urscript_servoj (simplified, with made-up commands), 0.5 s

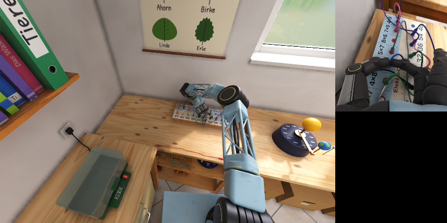R joints 14 79 46 61 91 -92 41, 892 -91 80, -7 -71 -70, -100 2 8, 0, tips 0 -14 158, 30 114 166, 0 7 158, -30 107 171. Torso joints 558. Base. Camera 21 207 931, 70 4 -72, 5 -100 0
servoj([0.2436, 1.3794, 0.8075, 1.0679, 1.5904, -1.6080, 0.7197])
rq_move(255)
set_thumb([0.000, -0.014, 0.158])
set_index([0.030, 0.114, 0.166])
set_middle([0.000, 0.007, 0.158])
set_ring([-0.030, 0.107, 0.171])
set_torso([0.558])
set_base([0.000, 0.000, 0.0000])

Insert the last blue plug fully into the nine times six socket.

servoj([0.2417, 1.3987, 0.8003, 1.0566, 1.5856, -1.5949, 0.7196])
set_thumb([0.000, 0.000, 0.149])
set_index([0.030, 0.100, 0.174])
set_middle([0.000, -0.012, 0.145])
set_ring([-0.030, 0.108, 0.169])
set_base([0.000, 0.000, 0.0005])
